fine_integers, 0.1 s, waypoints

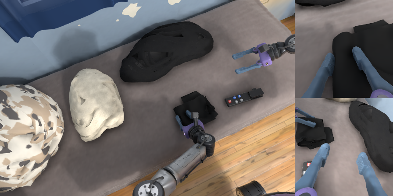R 648 -269 184, 35 74 -57, 91 -42 0, 60. L 578 19 20, 82 -4 -57, 0 -100 8, 38. Camera 331 257 953, 40 -12 -91, -41 -91 -6
64813,-26886,18411,-20359,-13022,-10663,6030,57835,1877,2046,27224,555,14285,3840

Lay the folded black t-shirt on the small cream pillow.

64907,-26921,18259,-20356,-12988,-10552,6030,57772,626,1342,27266,360,14150,2674
